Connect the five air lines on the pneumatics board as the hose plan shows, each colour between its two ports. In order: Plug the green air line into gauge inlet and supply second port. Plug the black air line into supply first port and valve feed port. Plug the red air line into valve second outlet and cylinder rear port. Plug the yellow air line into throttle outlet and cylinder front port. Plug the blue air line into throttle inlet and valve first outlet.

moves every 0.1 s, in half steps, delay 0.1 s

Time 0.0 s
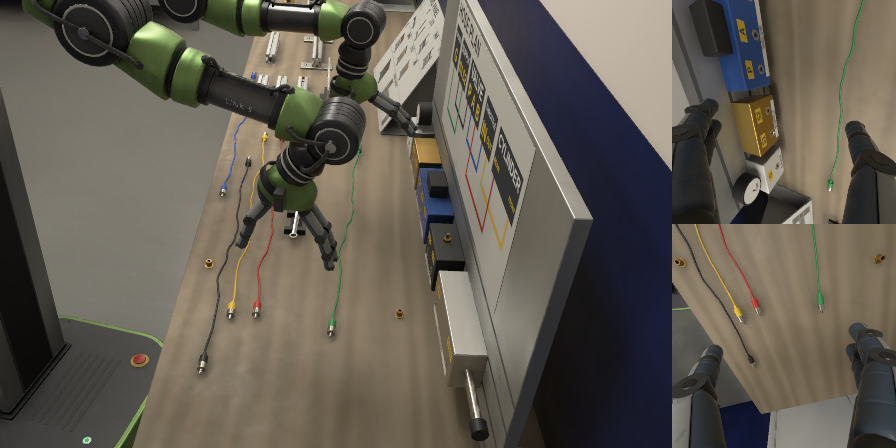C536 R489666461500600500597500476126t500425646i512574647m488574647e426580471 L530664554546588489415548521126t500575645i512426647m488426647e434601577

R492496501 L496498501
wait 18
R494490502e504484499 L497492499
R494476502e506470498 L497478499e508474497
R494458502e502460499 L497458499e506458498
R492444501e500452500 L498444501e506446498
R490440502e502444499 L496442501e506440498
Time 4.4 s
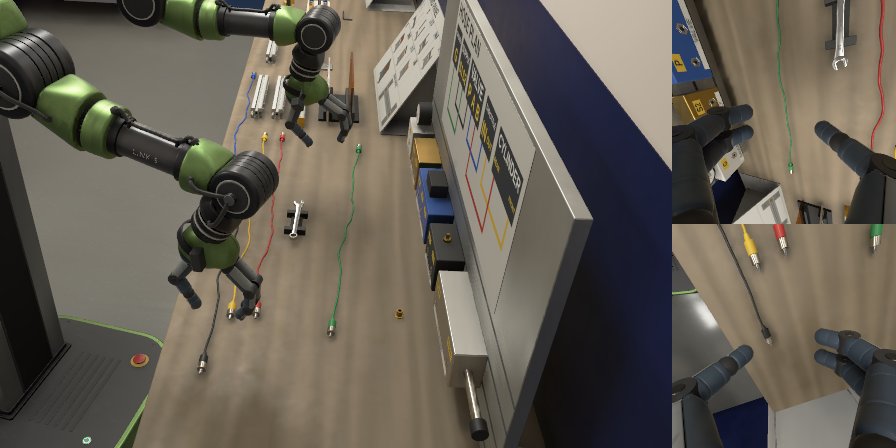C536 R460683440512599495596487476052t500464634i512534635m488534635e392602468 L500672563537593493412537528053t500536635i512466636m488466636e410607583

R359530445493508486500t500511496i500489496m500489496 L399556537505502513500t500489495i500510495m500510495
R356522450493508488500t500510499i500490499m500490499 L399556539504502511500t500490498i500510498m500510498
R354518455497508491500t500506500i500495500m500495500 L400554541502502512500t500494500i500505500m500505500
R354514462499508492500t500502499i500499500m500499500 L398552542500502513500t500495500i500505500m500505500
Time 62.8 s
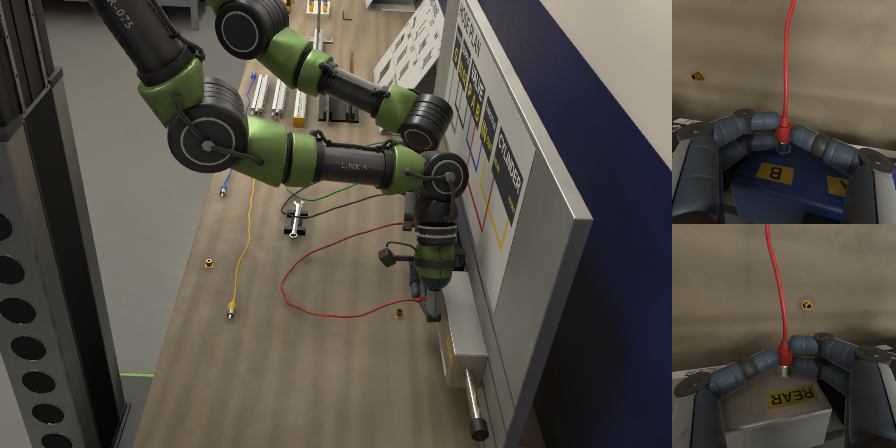C536 R546688458500598521491480598011t500486628i512513630m488514630e463606449 L547688511500598479506521598011t500514628i512487630m488486630e469601535

R487466494500502500500t500497501i500503500m500503500 L488468515500498500500t500503500i500497500m500497500
R473454495500508500500i500501500 L479458529500494500500
R450450503502520499500 L460454559500482500500t500499500
R429454511503534501500m500499500 L443458589500472500500
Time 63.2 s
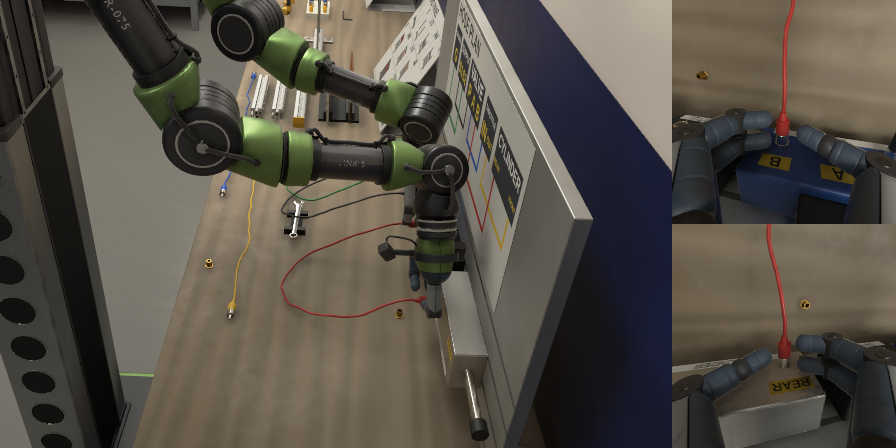C536 R546684457501598521492480598022t500480630i512519631m488519630e460607449 L546685513500598479506521598022t500520629i512481631m488481630e466603536

R419462517503544501500 L429466613500460500500
R416472520503548503500 L422474624499454503500
R416480522503550503500 L418480626499452503500
R418488521503550503500 L418482626501450502500
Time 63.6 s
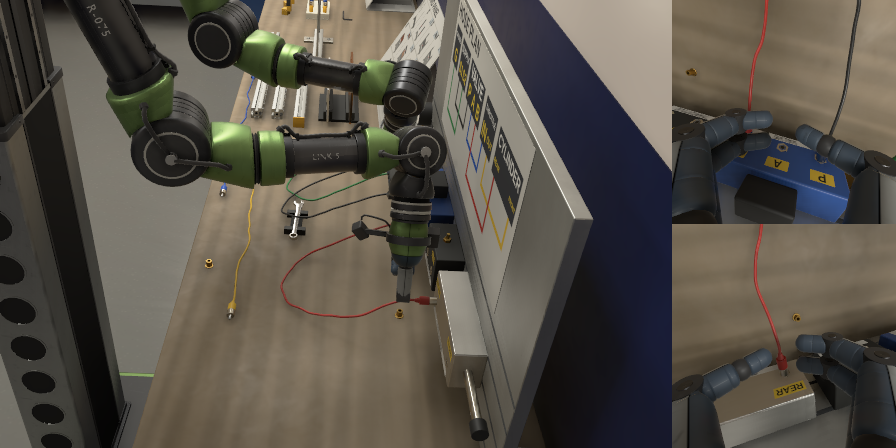C536 R533678459505598521515478596022t500480630i512519631m488518630e447612448 L535678530505598479485521597021t500520629i512481630m488481630e450611546

R419496523503552501500 L423488628501450502500
R422504526504552501500 L429494632503450503500
R424516530506550498500 L439504637503450503500
R429526532508550497500 L449512640503450503500
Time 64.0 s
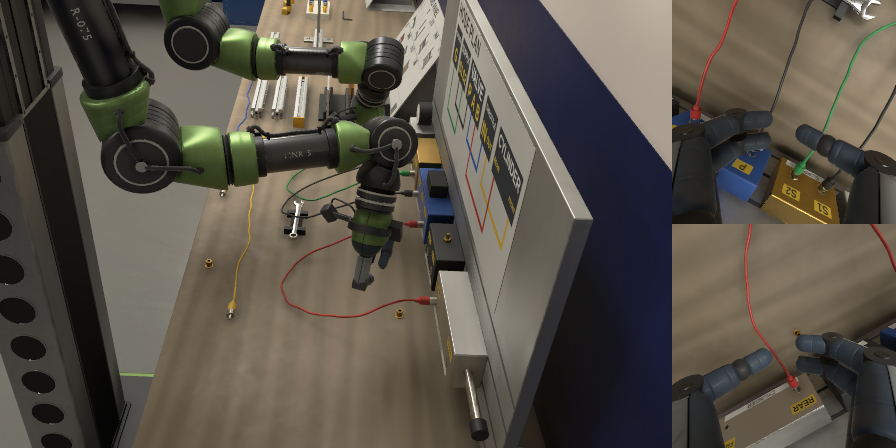C536 R523677462510597521537477590022t500480630i512519631m488518630e440614447 L525677547509598480464521591021t500520629i512481630m488481630e441614551

R429534532509550497500 L454520642503452503500
R431538532510550498500 L456524642503452503500
R429538526510550498500 L448528638504454505500
R425536523509550501500 L443528636504452505500
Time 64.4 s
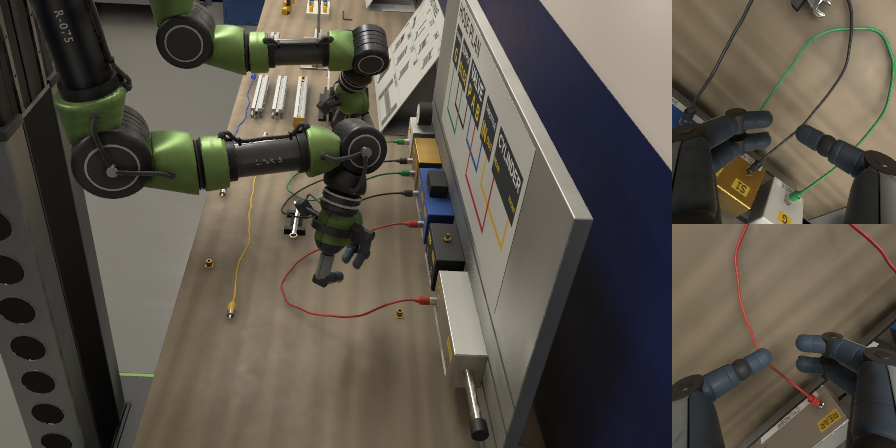C536 R511682467518596521561472574022t500480630i512519631m488518630e428616444 L517680571512598484439520577021t500520629i512481630m488481630e436615555

R422534520507550502500 L435528632506452504500
R420532514506550504500 L428528629505452502500
R417530511503550508500 L419528623505452502500
R415528507501550508500 L414528619503452503500
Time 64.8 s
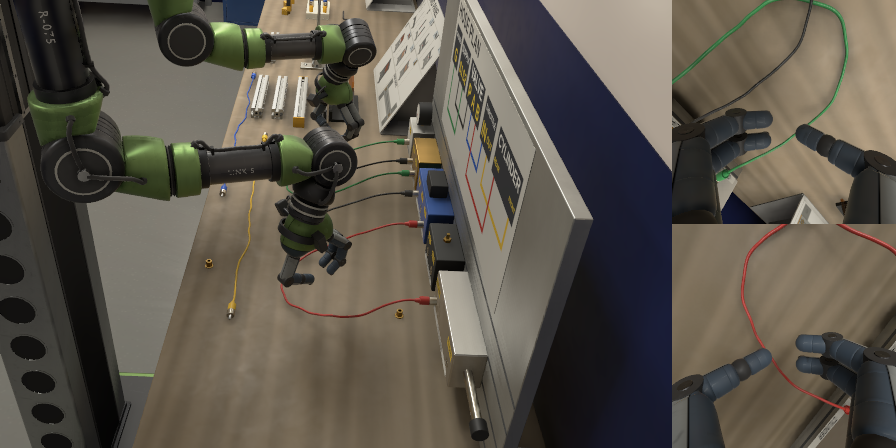C536 R500688470523596519579471554022t500480630i512519631m488518630e419616442 L508684591513599489421517559021t500520629i512481630m488481630e433615558

R414526504500550511500 L404528612504452505500
R411524501500550511500 L399528607504452505500
R407522496498550513500 L391528599504452505500
R406518494497550514500 L385528593504452505500
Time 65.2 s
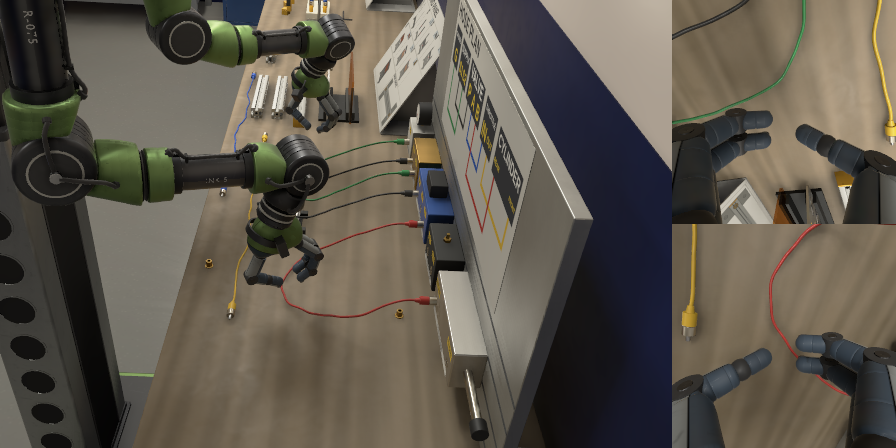C536 R489691471522597513590474535022t500480630i512519631m488518630e413616439 L495688607514599493410515541021t500520629i512481630m488481630e431615559

R403516491494548517500 L378528585502450506500
R404514488492546518500 L376528575502450506500
R412512487493540515500 L388524560502456506500
R428508490494534513500 L404520546501464504500
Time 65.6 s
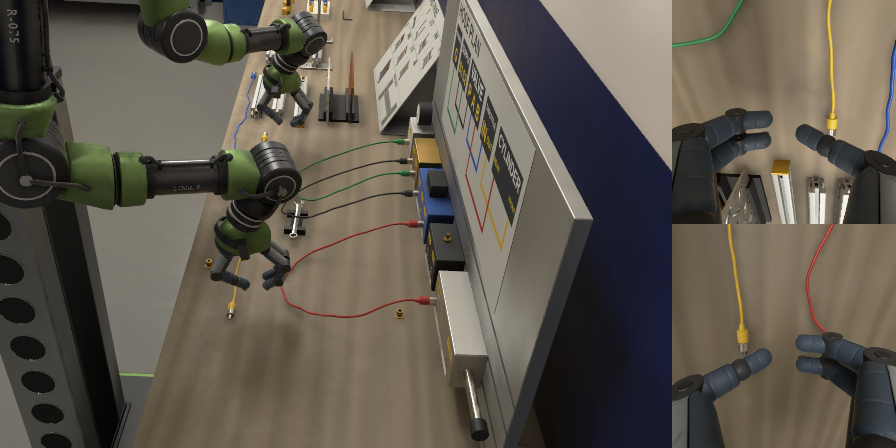C536 R475694470517598505598482511022t500480630i512519631m488518630e406614436 L478693621513599497402513517021t500520629i512481630m488481630e429615560

R446506492495524510500 L428514531501474504500
R461504493496516508500 L449510519501482504500
L469504509
R488500496499504503500 L484502504
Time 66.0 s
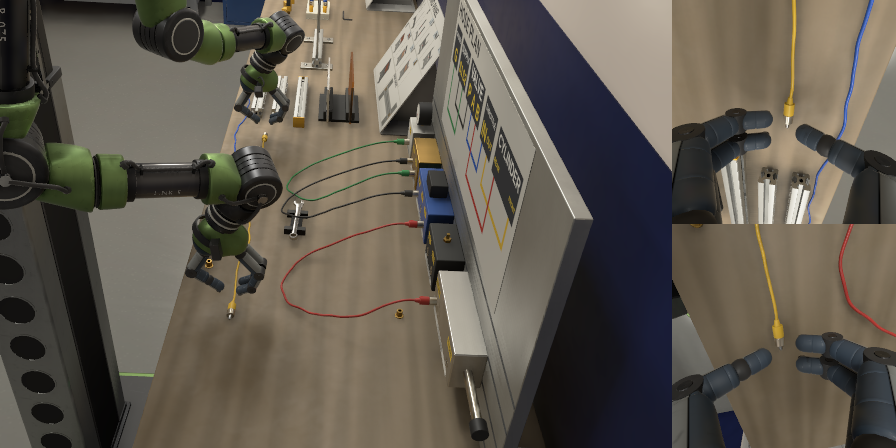C536 R464695468511599500599489496022t500480630i512519631m488518630e401613433 L464696627511599499401511499021t500520629i512481630m488481630e427615560

hold
hold
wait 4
R499500498 L499498498
hold
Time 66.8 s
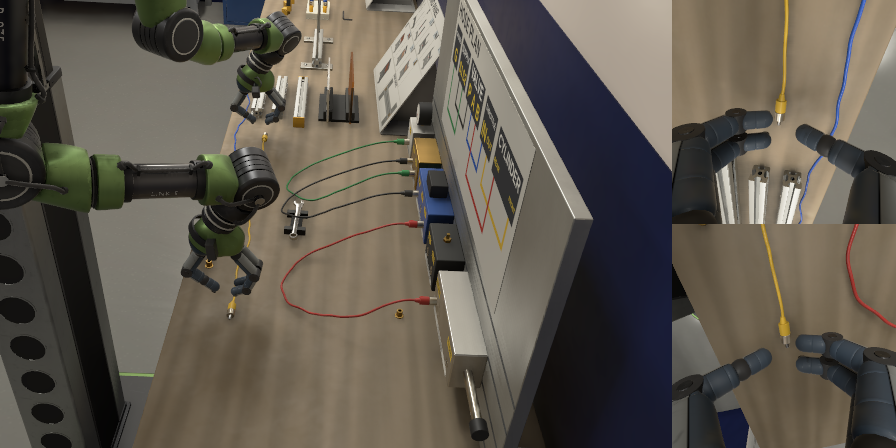C536 R464695468510599499599490494022t500480630i512519631m488518630e400613433 L463696627510599500401510498021t500520629i512481630m488481630e427615560

hold
R503518501500498506500t500498500i500501500m500502500 L505516496499500504500t500502500i500498500m500498500
R506536504500494513500 L508532493502500510500
R509550507502492516500t500499500m500502500 L512544491501502515500
R512552509502492518500i500501500 L514548491502502516500
R507546506 L511544494500502513500
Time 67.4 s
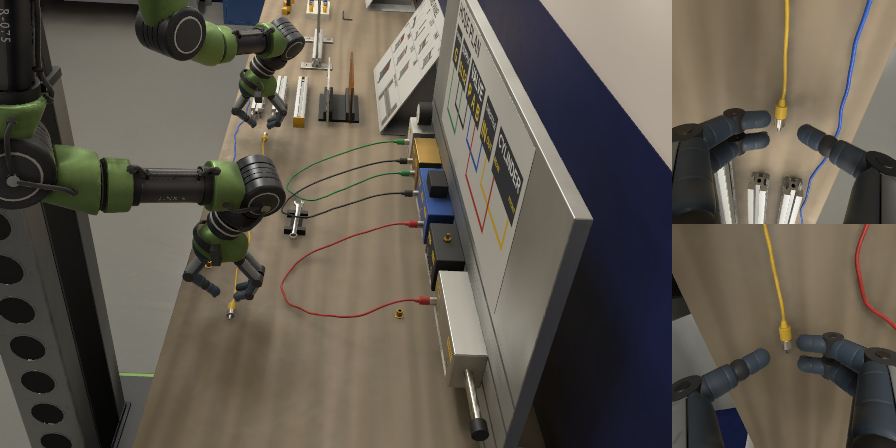C536 R464700468505600500600495497025t500478630i512520631m488520630e407615436 L464700626505600500400505499025t500521630i512480631m488479630e430615563

R503538503501496508500 L504538494501502508500
R498530501 L501528497
R497522499 L497520497
R497516499 L497514499
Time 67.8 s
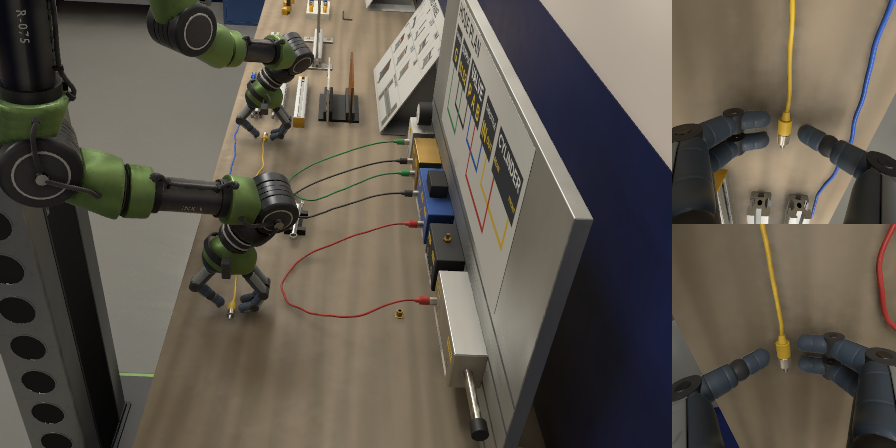C536 R465706469500600500600500499025t500478630i512520631m488520631e411615438 L466706626500600500400500500025t500521630i512479631m488479630e432614566

R497512499 L497510499
hold
hold
hold
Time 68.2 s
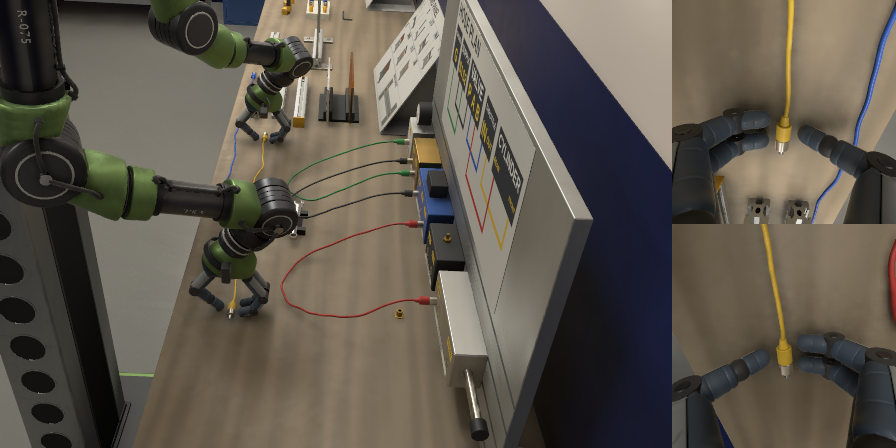C536 R465708469499600500600501499024t500479629i512520631m488520631e411615438 L465708626500600500400500500025t500521629i512479631m488479630e433614567

Rt500499501
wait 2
R502502499t500504501i500495500m500495500 Lt500496501i500505500m500505500
L500500500
Ri500495500m500495500 Lt500496500i500505500
R502504499t500504501i500495500m500495500 Lt500495500i500505500m500505500
Rt500504501i500495500m500495500 L501502497t500495500i500505500m500505500
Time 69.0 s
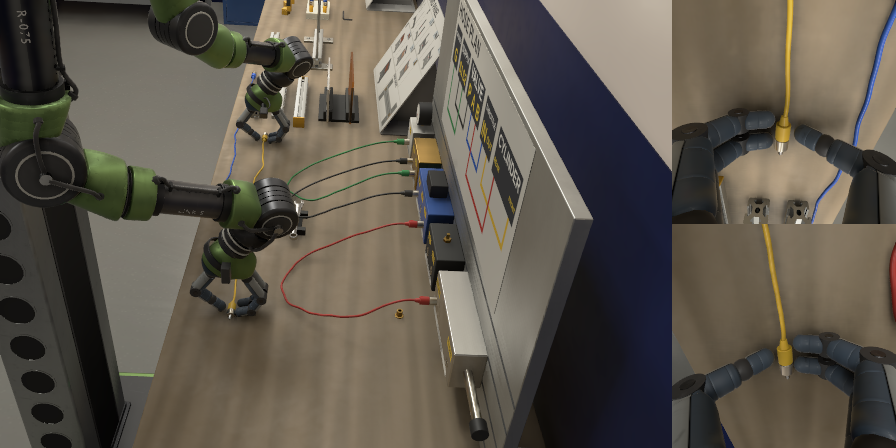C536 R465708469499600500600501499016t500483629i512516631m488516631e412615438 L465708626500600500400500500017t500518629i512484631m488483630e433614567

Rt500504501i500495500m500495500 L499502498i500505500m500505500
Rt500500501i500495500m500499500 Lt500501501i500505500m500502500
Rt500501500i500499499m500499499 L499502498t500499500i500501500
Rt500504498i500498498m500497498 Lt500497498i500502498m500502498
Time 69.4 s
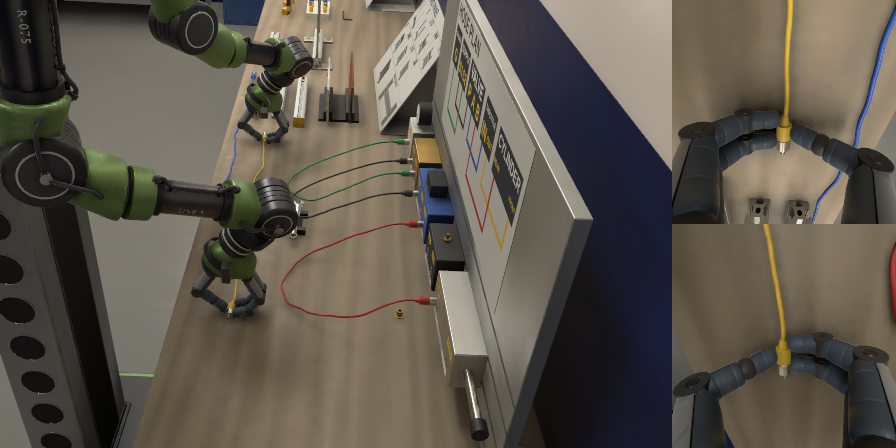C536 R465708469499600500600501499010t500485629i512511631m488512631e412615438 L466708626500600500400500500010t500514629i512488631m488487631e433614567

Rt500506496i500496497m500495497 Lt500494496i500504497m500504497
Rt500507496i500495497m500495497 Lt500493496m500505497
hold
Rt500505498 Lt500494498
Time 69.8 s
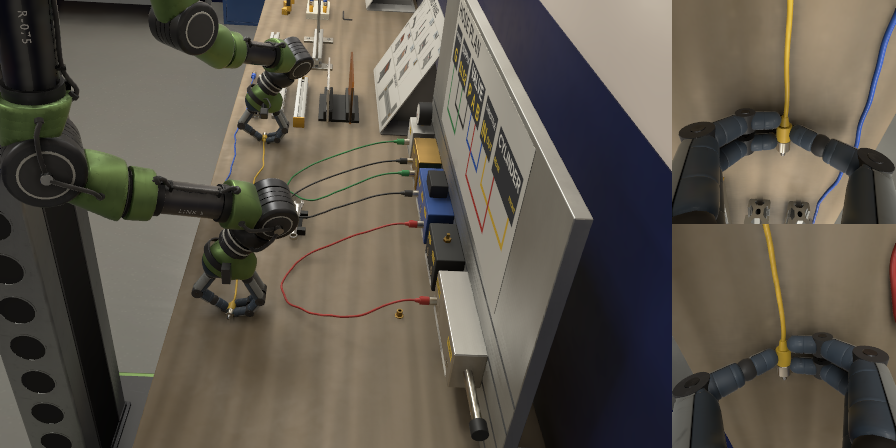C536 R465708469499600500600501499008t500487628i512511630m488512630e412615438 L466708626500600500400500500008t500513628i512489630m488488630e433614567

hold
R500500500 L499498498
R500498500 L499496498
R500490500 L499488498
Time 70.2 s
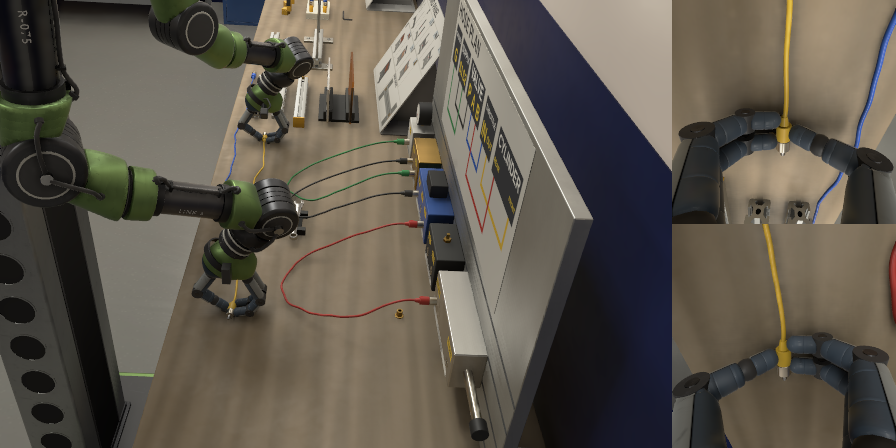C536 R465708469500600500600500499008t500486628i512511630m488512630e412615438 L466708626500600500400500500008t500513628i512488630m488488630e433614567

R499478498 L499476496
R499466496502496493500 L500456489499506498500
R499454492502492489500 L504438477500512494500
R497436486503484480500 L505410462498518490500
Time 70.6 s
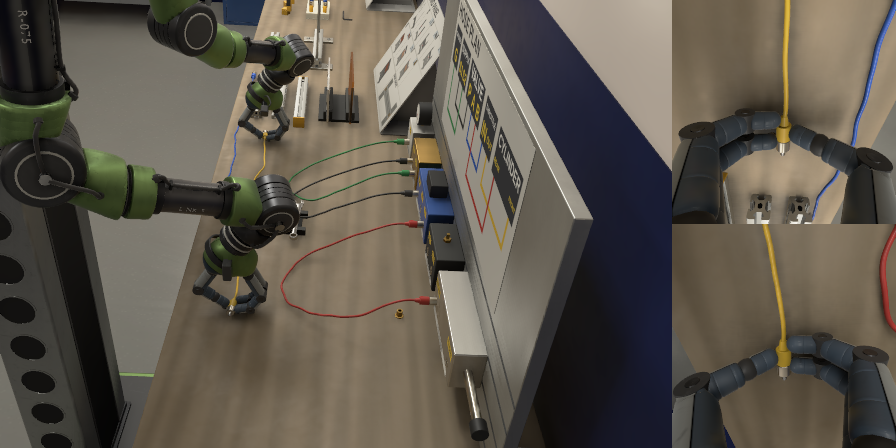C536 R466705469501600500600499500008t500486628i512511630m488512630e409615437 L466704625501600500400501501008t500513628i512488630m488488630e431615564

R499416481505480473500 L505388445500522487500
R500400477505478468500 L508372433499526485500
R504390475505476466500 L512368423500528483500
R513386476505476466500 L529374417499530481500
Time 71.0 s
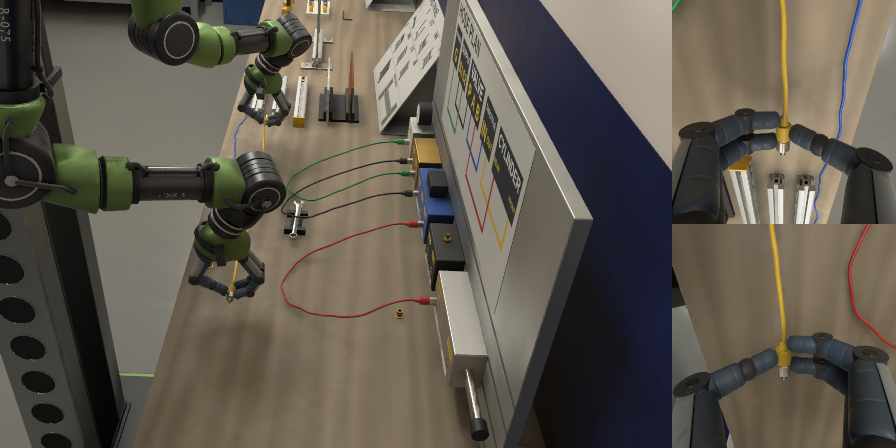C536 R466693467514599504598485510008t500486628i512511630m488512630e398612432 L467688618507600500401507512008t500513628i512488630m488488630e421616553

R524386478505476466500 L548386414500530477500
R541392479503476467500 L572406412499530475500
R558400477503476467500 L591424411499528473500
R571410474502474470500 L603438409498528471500
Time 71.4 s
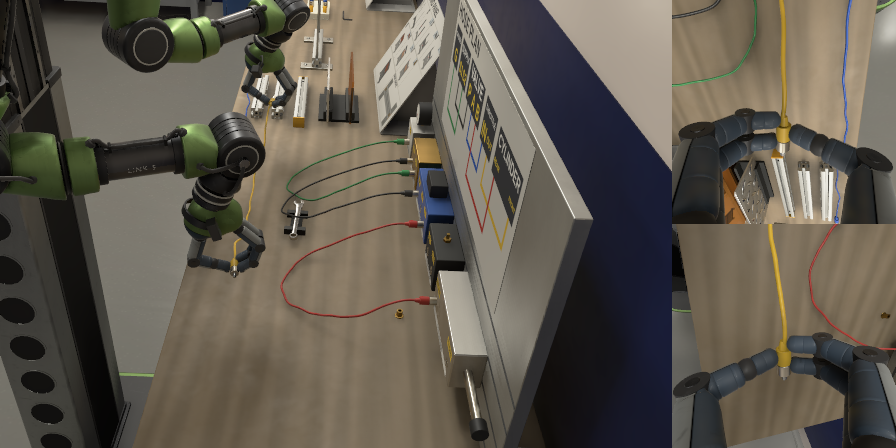C536 R470676464530595509592468522008t500486628i512511630m488512630e390610430 L475671605518598499406518527008t500513628i512488630m488488630e414615547

R583420470500474472500 L608448405498526471500
R589428463497476475500 L605452398496526472500
R590434456496476476500 L601454391494524472500
R587438447492478479500 L592454385490524472500
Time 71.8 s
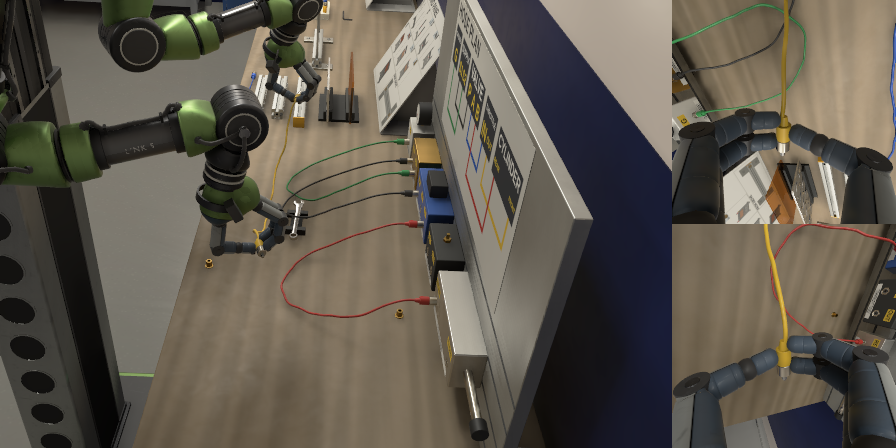C536 R483664459542590515583456533008t500486628i512511630m488512630e392611435 L491663591531595495414531540008t500513628i512488630m488488630e413615549

R584438439491478480500 L586452379488524473500
R577440431489478483500 L576452374487524475500
R571438425486478484500 L567450369487526475500
R564438419484480487500 L555450365485526478500
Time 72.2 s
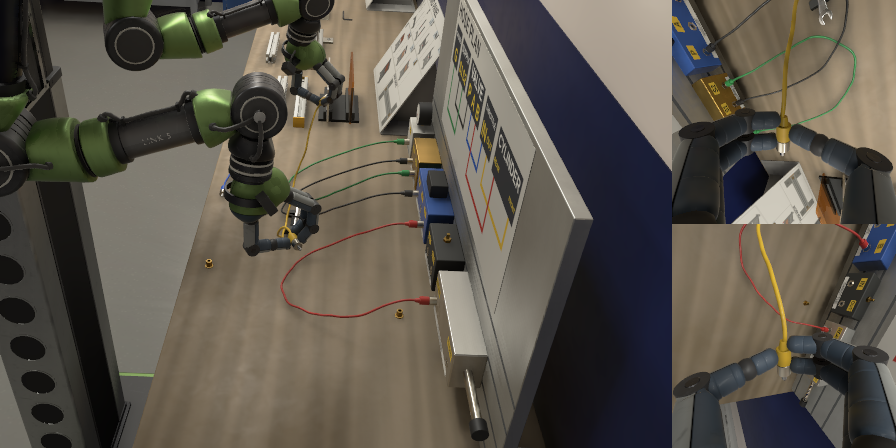C536 R496654451549586517574449544008t500486628i512511630m488512630e399613440 L505656573543589486424544548008t500513628i512488630m488488630e413616551

R556438414483480487500 L545448360484526478500
R547436408481482490500 L535448357482524479500
R537436403478482493500 L526448356480524482500
R528438401477484496500 L516448356479524482500
